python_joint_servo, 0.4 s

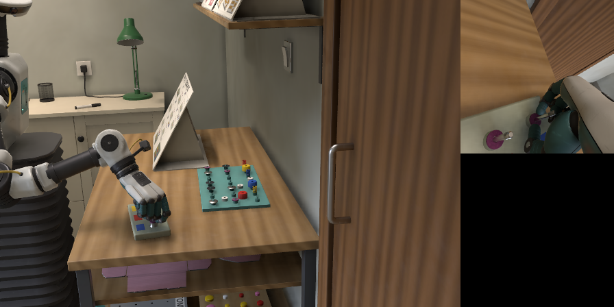R joints 19 51 99 26 -82 46, 501 -541 28, 0 0 -100, 75 -66 0, 7, tips 18 30 107, 18 61 108, 6 44 64, -10 42 58, -22 41 52. Torso joints 238. Base. Camera 552 -1772 594, 12 95 -30, 99 -13 -3
arm.servo_j([0.339, 0.890, 1.728, 0.450, -1.426, 0.805])
arm.gripper.move(0.007)
arm.move_thumb(0.018, 0.030, 0.107)
arm.move_index(0.018, 0.061, 0.108)
arm.move_middle(0.006, 0.044, 0.064)
arm.move_ring(-0.010, 0.042, 0.058)
arm.move_little(-0.022, 0.041, 0.052)
torso.move(0.238)
base.move(0.000, 0.000, 0.000)

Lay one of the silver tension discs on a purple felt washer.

arm.servo_j([0.398, 0.936, 1.765, 0.503, -1.509, 0.804])
arm.gripper.move(0.020)
arm.move_thumb(0.017, 0.023, 0.107)
arm.move_index(0.017, 0.072, 0.107)
arm.move_middle(0.006, 0.044, 0.072)
arm.move_ring(-0.010, 0.041, 0.064)
arm.move_little(-0.022, 0.040, 0.056)
